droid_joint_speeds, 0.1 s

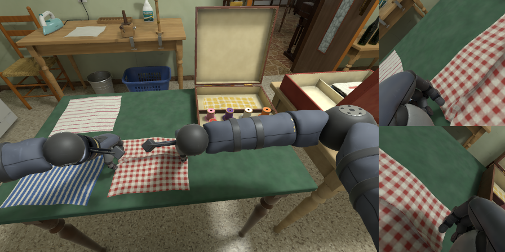R joints 83 17 -98 110 -138 81 -90, 488 39 830, 2 0 -100, 98 18 2, 22, tips 15 21 124, 15 73 125, 6 44 74, -10 40 66, -21 39 60. L joints 74 72 -90 133 40 -65 69, 454 252 834, 2 0 -100, -100 6 -2, 25, tips 15 -19 124, 15 -75 126, 6 -44 74, -10 -40 66, -21 -39 60. Torso joints 607. Base. Head 2 45. Camera 131 3 1321, 71 2 -71, 3 -100 0

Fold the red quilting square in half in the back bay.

[-0.02, 0.00, 0.00, 0.10, -0.03, 0.12, 0.13, 0.78, 0.000, 0.000, 0.000, 0.000, 0.000, 0.000, 0.000, 0.000, 0.000, 0.000, 0.000, 0.000, 0.000, 0.000, 0.000, -0.01, -0.03, 0.00, -0.01, 0.04, 0.00, -0.03, 0.73, 0.000, 0.000, 0.000, 0.000, 0.000, 0.000, 0.000, 0.000, 0.000, 0.000, 0.000, 0.000, 0.000, 0.000, 0.000, 0.000, 0.000, 0.000, 0.00, 0.00, 0.00]
